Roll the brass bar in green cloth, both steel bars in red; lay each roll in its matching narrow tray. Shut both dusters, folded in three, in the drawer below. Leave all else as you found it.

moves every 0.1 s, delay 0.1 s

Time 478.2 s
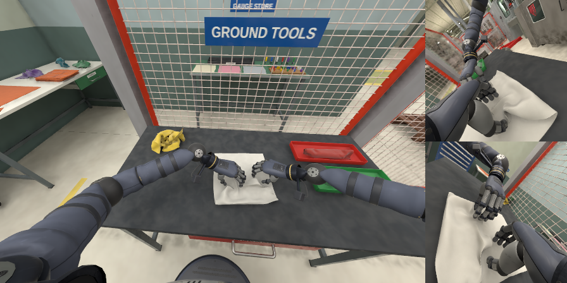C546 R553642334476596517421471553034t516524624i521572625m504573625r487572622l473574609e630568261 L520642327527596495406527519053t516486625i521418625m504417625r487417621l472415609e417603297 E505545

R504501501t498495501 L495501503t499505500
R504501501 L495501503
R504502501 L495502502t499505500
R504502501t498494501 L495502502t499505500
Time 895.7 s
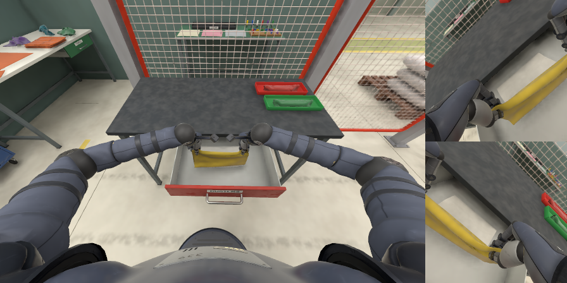C553 R535640346501599485491515599000t515535625i521550626m505550625r487548622l472588610e607584289 L480640346499599486491486401000t515466625i521450625m502451626r487453622l473451610e404587297 E500552

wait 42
R500500501503500500500 L499500502502500500500
R500500503505500500500e503498498 L499500505505500500500
R501501504507500500500 L500501507507500499500
R501501506509500501500 L500501508509500499500
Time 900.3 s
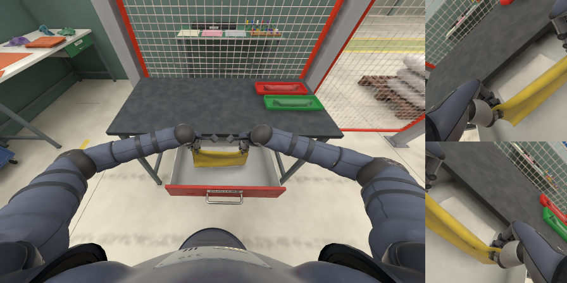C553 R535640347501600491491509599000t515535625i521550626m505550625r487548622l472588610e608584288 L480640348499600491491491401000t515466625i521450625m502451626r487453622l473451610e403588296 E500552

R500502505509500501500 L499502508509500500500
R500502504509500501500 L500503507509500499500
R501503503509500501500 L500503506509500499500
R501503504509500500500 L499503505509500499500
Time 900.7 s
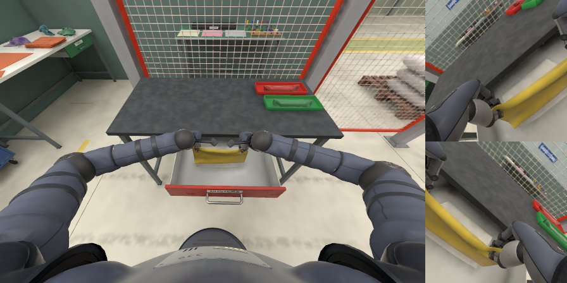C553 R535641350500600503491497600000t515535625i521550626m505550625r487548622l472588610e609586286 L480641351500600503491503400000t515465625i521450626m502451626r487453622l473451610e402589295 E500552

R501505504508500500500 L500505505508500499500
R500507504507500501500 L500507505507500500500
R501508503506500501500 L500507504507500500500
R500507501505500500500 L500507501506500499500
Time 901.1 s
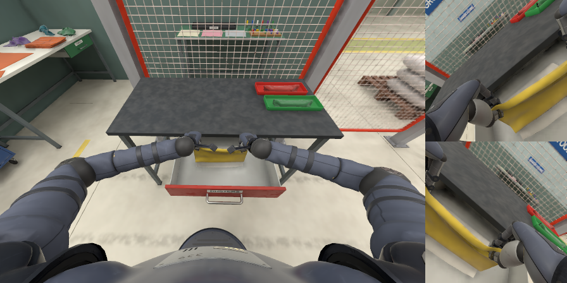C553 R535644352498599516491484598000t515535625i521550626m505550625r487548622l472588610e609589282 L480644355501599516491517402000t515465625i521450626m502451626r487453622l473451610e402593292 E500552

R500506497 L499506497
R499504493500500500500 L499504494500500500500
R500503490499500500500 L500504490498500501500
R501503489498500500500 L500503488
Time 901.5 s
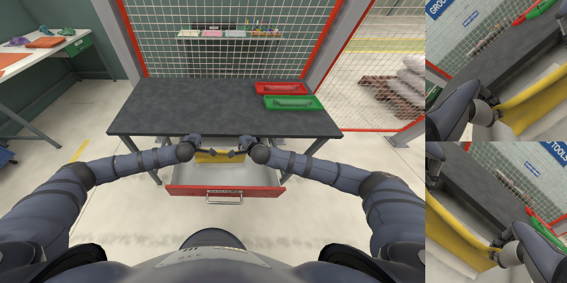C553 R535646351498598519491481598000t515535625i521550626m505550625r487548622l472588610e609591281 L480646354502598520491520402000t515465625i521450626m502451626r487453622l473451610e402594290 E500552

R500503489498500500500 L500502487498500500500e496499498
R500502489498500500500 L499502488498500500500
R500502490497500499500 L499503489497500500500
R500502491496500499500e501497502 L500503489496500500500
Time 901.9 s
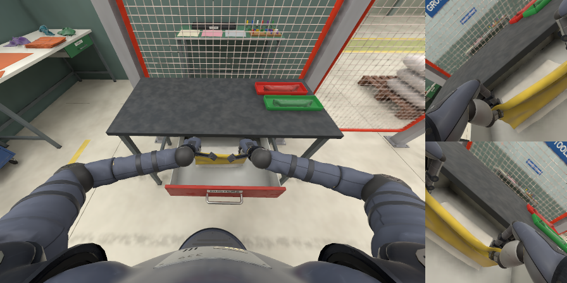C553 R535647346498599516491484598000t515535625i521550626m505550625r487548622l472588610e610591279 L480647348501599517491517402000t515465625i521450626m502451626r487453622l473451610e401595289 E500552

R500502491496500500500e502496502 L500502490496500501500
R501502492496500500500 L500502490496500501500
R500503491496500499500 L500502490496500501500
R500502491496500499500 L500502489496500500500
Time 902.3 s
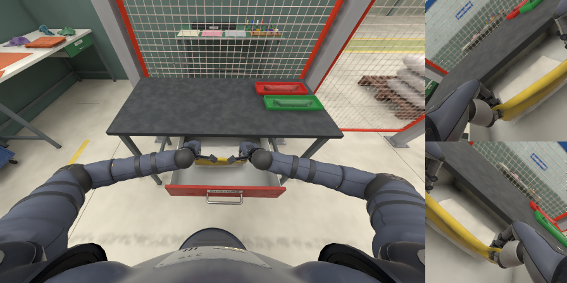C553 R535648341499600510491490599000t515535625i521550626m505550625r487548622l472588610e611590280 L480648343501599510491510401000t515465625i521450626m502451626r487453622l473451610e400595289 E500552

R500502491495500500500 L500502489495500500500
R500502492495500500500 L499502490495500501500
R500503493495500499500 L500503491495500501500
R500503493495500499500 L500504491495500500500
